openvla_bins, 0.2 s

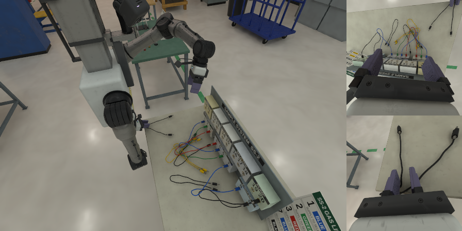R -206 66 1303, 83 0 56, 42 66 -62, 26. L 95 -141 803, -22 84 50, -6 -52 85, 94. Base. Camera 1033, -6 -67 -74

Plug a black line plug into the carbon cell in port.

128 121 121 128 128 128 70 128 128 128 128 128 128 255 128 128 128
